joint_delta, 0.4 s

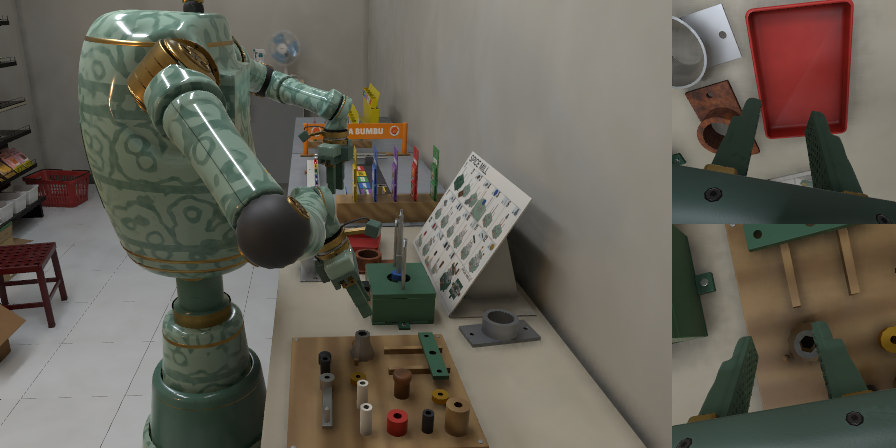R joints 49 51 -93 131 45 -95 -62, 337 -186 928, 46 0 -89, 0 -100 0, 43. L joints 35 75 -53 130 97 -100 53, 307 330 1000, 1 0 -100, 49 87 0, 36. Torso joints 452. Base. Camera 242 -1132 1431, 4 94 -34, 100 -4 0

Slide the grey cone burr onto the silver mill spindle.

R474531483494411550495500 L500499500500500499501500
